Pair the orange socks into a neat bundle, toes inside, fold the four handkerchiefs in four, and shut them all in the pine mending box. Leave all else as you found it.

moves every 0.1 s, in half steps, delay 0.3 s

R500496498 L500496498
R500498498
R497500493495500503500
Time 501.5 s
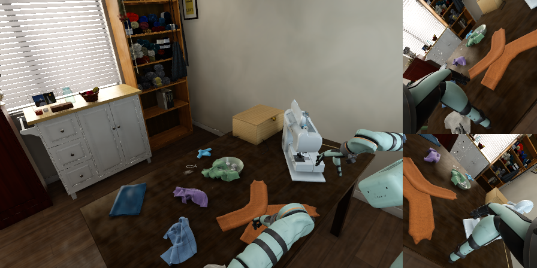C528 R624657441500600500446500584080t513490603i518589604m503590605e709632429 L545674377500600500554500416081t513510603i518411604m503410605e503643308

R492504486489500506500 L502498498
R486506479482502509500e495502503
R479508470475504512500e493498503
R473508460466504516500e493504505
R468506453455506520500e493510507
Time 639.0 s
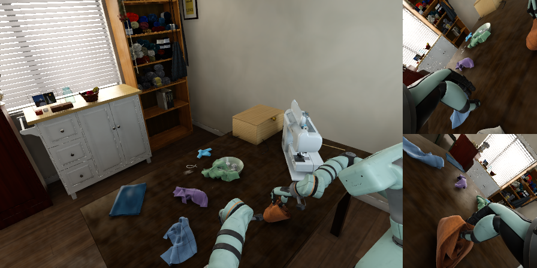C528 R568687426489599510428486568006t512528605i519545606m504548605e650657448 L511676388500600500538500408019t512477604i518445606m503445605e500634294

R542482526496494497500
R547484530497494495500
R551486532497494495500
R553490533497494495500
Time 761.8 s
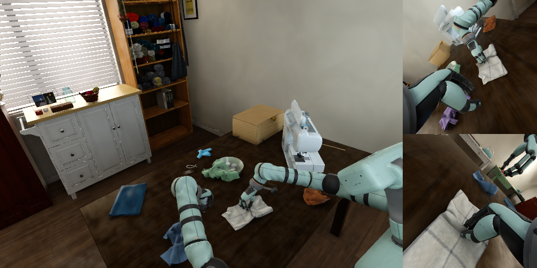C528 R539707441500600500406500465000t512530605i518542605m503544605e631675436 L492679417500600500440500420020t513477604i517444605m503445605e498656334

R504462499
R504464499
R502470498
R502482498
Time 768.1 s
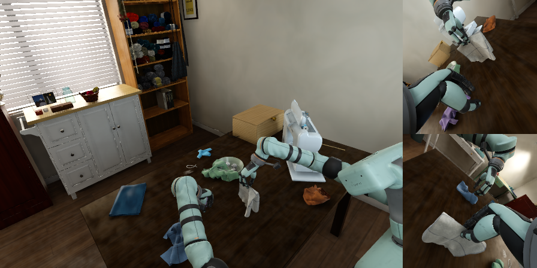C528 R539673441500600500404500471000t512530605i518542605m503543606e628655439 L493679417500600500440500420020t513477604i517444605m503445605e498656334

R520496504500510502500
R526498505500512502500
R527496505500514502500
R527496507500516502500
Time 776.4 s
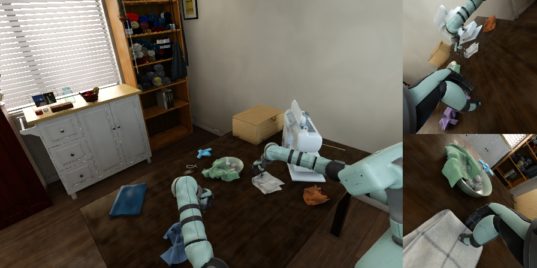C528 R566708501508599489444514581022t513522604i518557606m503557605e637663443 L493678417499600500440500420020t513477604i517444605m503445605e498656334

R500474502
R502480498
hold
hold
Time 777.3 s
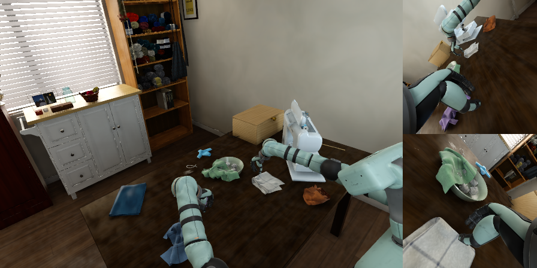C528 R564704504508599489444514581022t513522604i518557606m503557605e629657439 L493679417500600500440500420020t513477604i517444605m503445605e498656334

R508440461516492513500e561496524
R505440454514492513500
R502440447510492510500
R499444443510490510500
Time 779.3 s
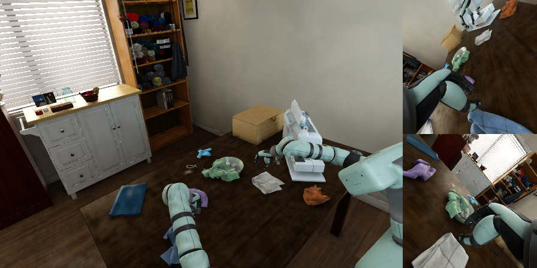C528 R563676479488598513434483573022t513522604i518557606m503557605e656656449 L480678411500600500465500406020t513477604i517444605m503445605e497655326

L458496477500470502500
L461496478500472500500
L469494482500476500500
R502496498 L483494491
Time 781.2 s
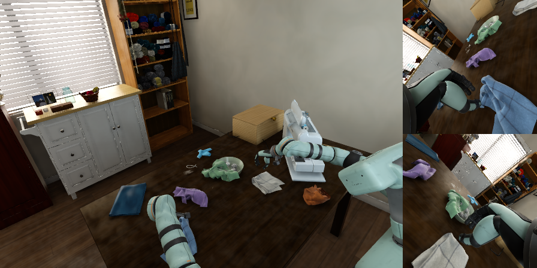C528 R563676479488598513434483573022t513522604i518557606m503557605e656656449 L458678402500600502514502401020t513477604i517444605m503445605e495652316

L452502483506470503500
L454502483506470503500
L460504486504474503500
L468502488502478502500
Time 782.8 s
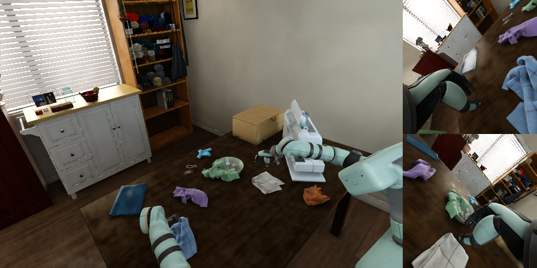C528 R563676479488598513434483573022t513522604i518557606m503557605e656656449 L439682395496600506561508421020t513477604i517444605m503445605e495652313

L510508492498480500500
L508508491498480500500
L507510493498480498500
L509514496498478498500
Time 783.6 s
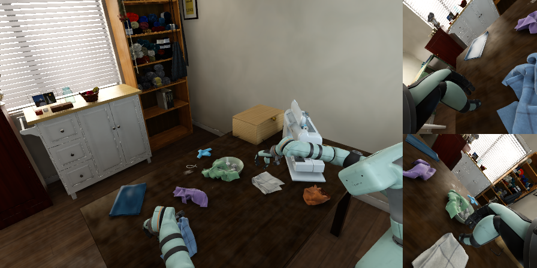C528 R563676479488598513434483573022t513522604i518557606m503557605e656656449 L441687392497600503582504444020t513477604i517444605m503445605e495651311

L507522495498478498500
L505522497498480498500
L504522499498480500500
L504522499498480500500
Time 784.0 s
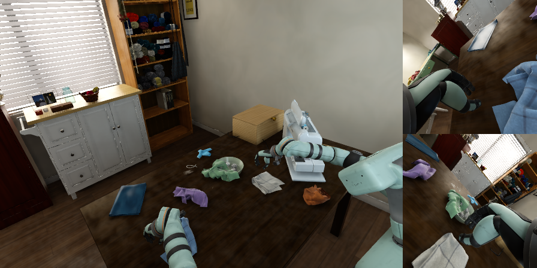C528 R563676479488598513434483573022t513522604i518557606m503557605e656656449 L442693391499600502591502459020t513477604i517444605m503445605e495651312

L502522498498482500500
L502530498498482500500
L502536498500484500500
L504536501500486500500
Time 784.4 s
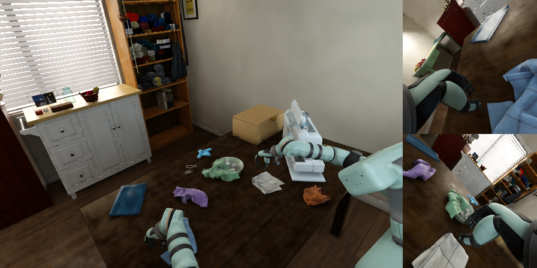C528 R563676479488598513434483573022t513522604i518557606m503557605e656656449 L442699391500600500596500473020t513477604i517444605m503445605e495654315

L504534499500486500500
L502520498
hold
hold
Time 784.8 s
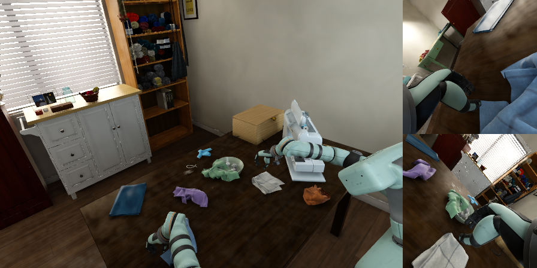C528 R563676479488598513434483573022t513522604i518557606m503557605e656656449 L442707391500600500599500485020t513477604i517444605m503445605e495657318

hold
hold
L505498495
L508500491
L507500493
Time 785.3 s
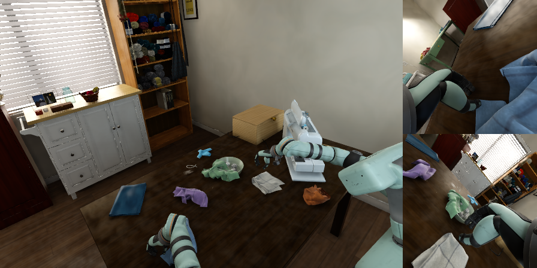C528 R563676479488598513434483573022t513522604i518557606m503557605e656656449 L442709391500600500599500487020t513477604i517444605m503445605e496659319

hold
hold
hold
hold
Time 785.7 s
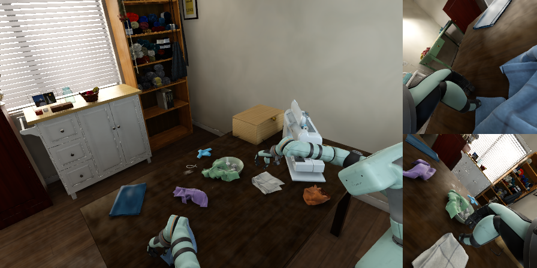C528 R563676479488598513434483573022t513522604i518557606m503557605e656656449 L443710390500600500599500487020t513477604i517444605m503445605e495659317

L502496498
L502498498
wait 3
L502498498
hold
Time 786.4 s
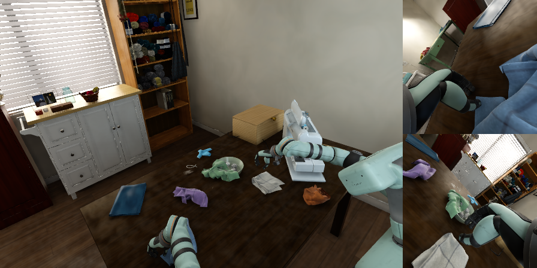C528 R563676479488598513434483573022t513522604i518557606m503557605e656656449 L443710390500600500599500487020t513477604i517444605m503445605e495659317

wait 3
L504498499
hold
hold
L502498500
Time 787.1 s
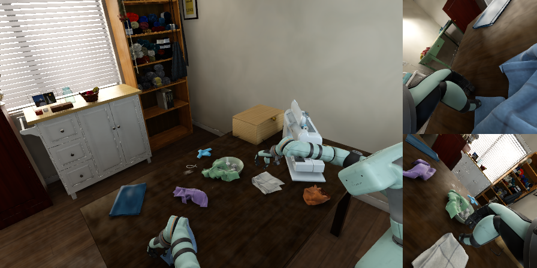C528 R563676479488598513434483573022t513522604i518557606m503557605e656656449 L443711390500600500599500487020t513477604i517444605m503445605e495659317

hold
L502498498
Lt500499501
hold
hold
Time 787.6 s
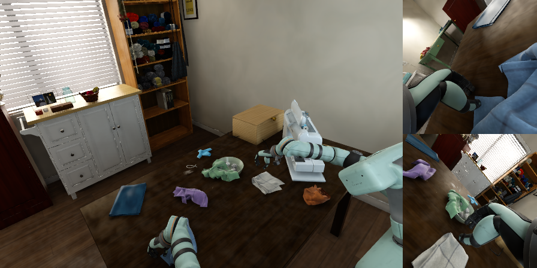C528 R563676479488598513434483573022t513522604i518557606m503557605e656656449 L443711390500600500599500487020t513477605i517444605m503445605e496659318

hold
Lt500493500i500504501m500505500
Li500504500
Lt500492499i500505500m500506500
Lt500492499i500507499m500506499
Li500505500m500506500
Lt500495500i500505500m500505500
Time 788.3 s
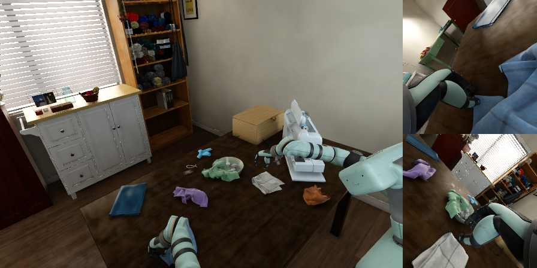C528 R563676479488598513434483573022t513522604i518557606m503557605e656656449 L443711390500600500599500487011t513472605i517448606m503449606e496659318

Lt500496500i500505500m500505500
Lt500495500i500505500m500506500
Lt500494500i500506499m500506500
Li500506498
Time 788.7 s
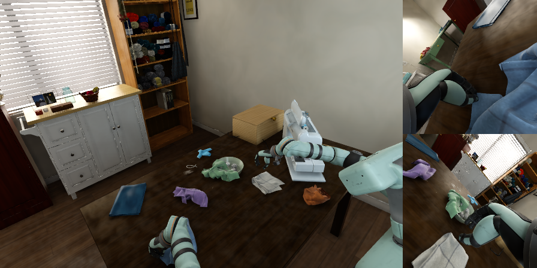C528 R563676479488598513434483573022t513522604i518557606m503557605e656656449 L443711390500600500599500487000t513466605i517454606m503455605e496659317

Li500504499m501502499
Lt501489496i499508497m501504498
Lt501486495i499510496
Lm500504498
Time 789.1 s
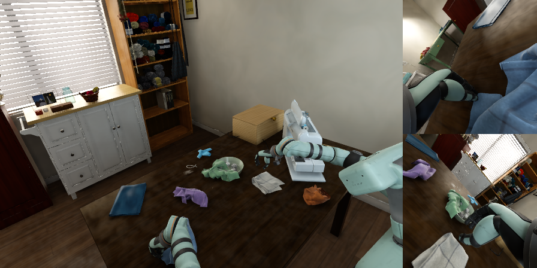C528 R563676479488598513434483573022t513522604i518557606m503557605e656656449 L443711390500600500599500487000t512464606i518457606m503461606e496659317

hold
hold
hold
L502500498
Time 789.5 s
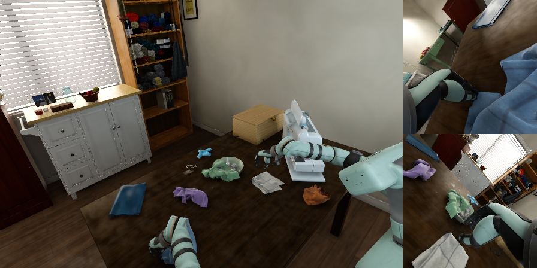C528 R563676479488598513434483573022t513522604i518557606m503557605e656656449 L443711390500600500599500487000t512462605i519458605m503462605e496659317

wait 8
L502484498
L502472498
L502464498
L502462498
L502462498
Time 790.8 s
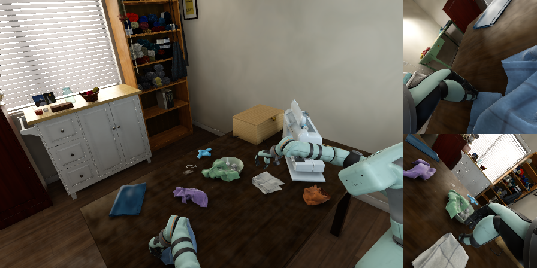C528 R563676479488598513433483573022t513522604i518557606m503557605e656656449 L443709390500600500599500487000t512461605i519458605m503462605e495659317

L502466498t501502500i498500500m500496500
L502480498
hold
L504496501t500498499i499504499m500499500
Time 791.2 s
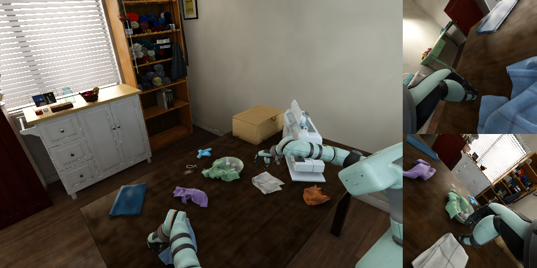C528 R563676479488598513434483573022t513522604i518557606m503557605e656656449 L443702390500600500599500487000t512461605i519458605m503462605e495656317

hold
Li500503499
hold
hold
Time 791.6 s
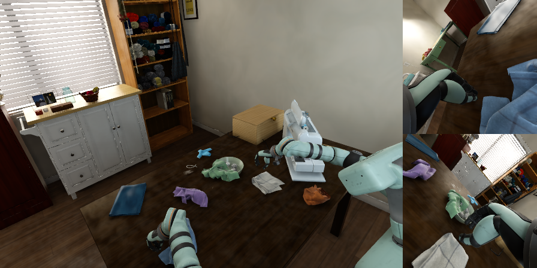C528 R563676479488598513434483573022t513522604i518557606m503557605e656656449 L443701390500600500599500487000t512464605i518457606m503459605e495655317

Lt501498499i500501499
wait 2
Lt501497499
hold
L502494498500502500500t501503500i501494501m500494501
L502494498500504500500t500512500i501489501m499485502
L502496498500506500500t501518500i501481501m500483501
L504496499500508500500i500482500m501487500
L504496499500508500500i500488499m501492499
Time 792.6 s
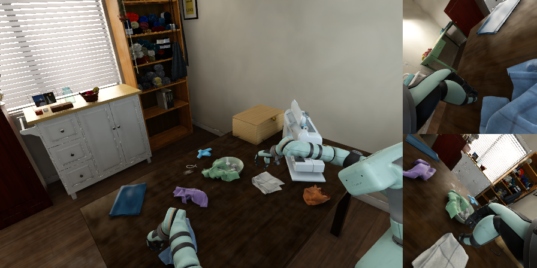C528 R563676479488598513434483573022t513522604i518557606m503557605e656656449 L443701390500600500599500486000t511466605i518459605m503458605e495655317

L504496499502506500500
L502496498502508500500t500501500
L502496498500508500500t500499500i499500500
L502496498500508500500
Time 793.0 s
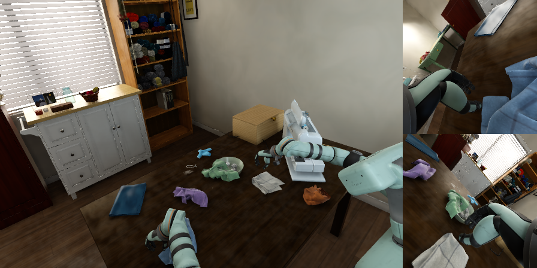C528 R563676479488598513434483573022t513522604i518557606m503557605e656656449 L443701390500600499598500481029t512482605i518440606m503441606e495655316

L504496499500508500500
L504496499500508502500
L504496499500510500500
L502496498500510500500
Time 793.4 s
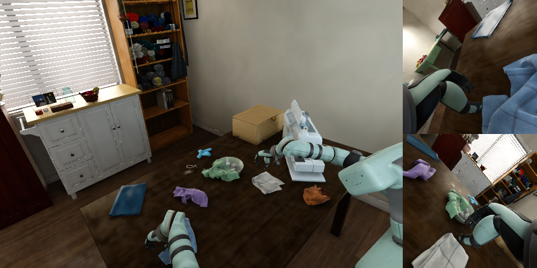C528 R563676479488598513434483573022t513522604i518557606m503557605e656656449 L443701390500600500597500475031t512483605i518439605m504439605e495655314

L502496498500508500500
L504496499500508500500
L505496497500510500500
L504496499500510500500
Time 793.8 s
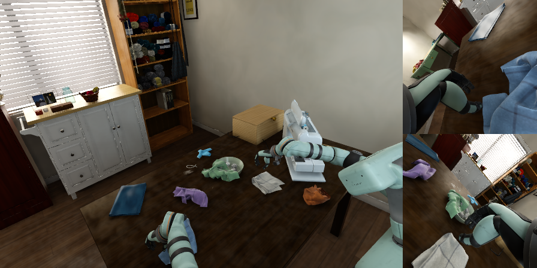C528 R563676479488598513434483573022t513522604i518557606m503557605e656656449 L443701390500600500595500468031t512482605i518439606m504439605e495655313

L504496499500510500500
L504498499502510500500
L502498498502510500500
L502496498500510500500
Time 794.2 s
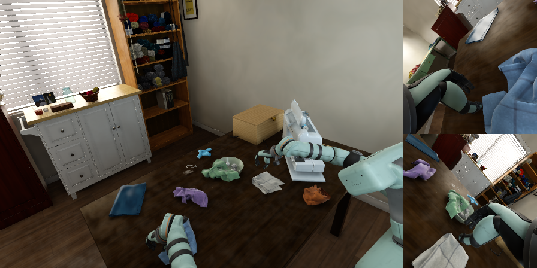C528 R563676479488598513434483573022t513522604i518557606m503557605e656656449 L443701390500600500592500462031t512482605i518439606m504439605e495655312

L504496499500510500500
L504498499500512500500
L504498499500512500500
L505496497500510500500
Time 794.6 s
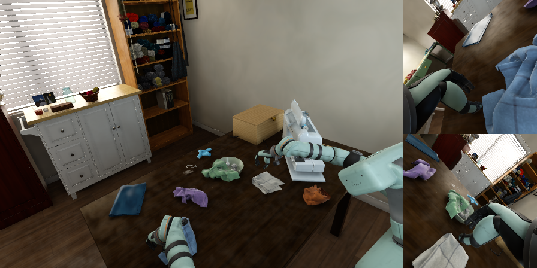C528 R563676479488598513434483573022t513522604i518557606m503557605e656656449 L443701390500600500589500454031t512482605i518439606m504439605e495655310

L503496496500508500500
L502496498500506500500
hold
hold
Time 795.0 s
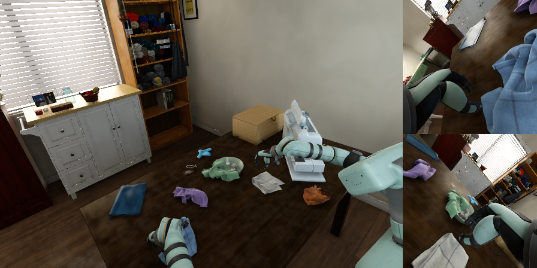C528 R563676479488598513434483573022t513522604i518557606m503557605e656656449 L444702390500600500585500447031t512482605i518439606m504439605e495655309

L504496499500504500500
L504498499500508500500
L504498499502510502500
L504498499502510502500
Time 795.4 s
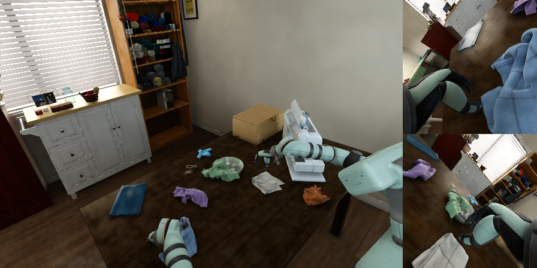C528 R563676479488598513434483573022t513522604i518557606m503557605e656656449 L444702390500600500583500445031t512482605i518439606m504439605e495655309

L504498499500510500500
L504498499500510500500
L504498499500512500500
L504496499500512500500
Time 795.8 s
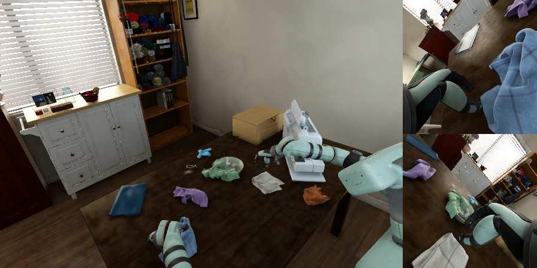C528 R563676479488598513434483573022t513522604i518557606m503557605e656656449 L444702390499600500579501439031t512482605i518439606m504439605e495655307

L504496499500510500500
L503498496500508500500
L503500496500508500500
L504500499500510500500
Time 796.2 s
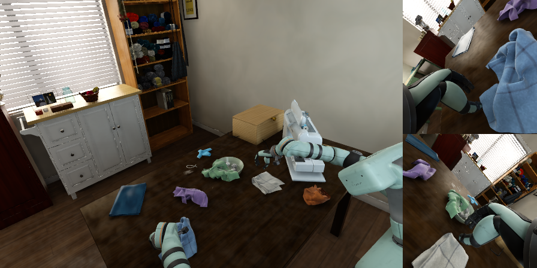C528 R563676479488598513434483573022t513522604i518557606m503557605e656656449 L444702390500600500574500432031t512482605i518439606m504439605e495655307

L504502499500510500500
L504502499500508500500
L504504499500508500500
L504504499500510500500
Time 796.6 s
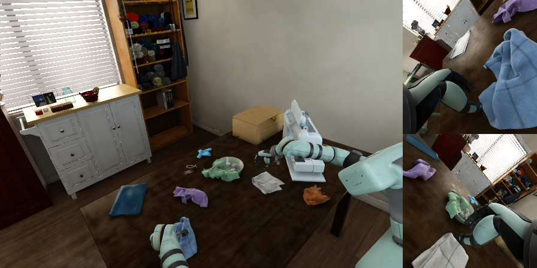C528 R563676479488598513434483573022t513522604i518557606m503557605e656656449 L444703389500600500569500427031t512482605i518439606m504439605e495656306

L505506497500508500500
L505506497500508500500
L504506499500508500500
L504506499500506500500
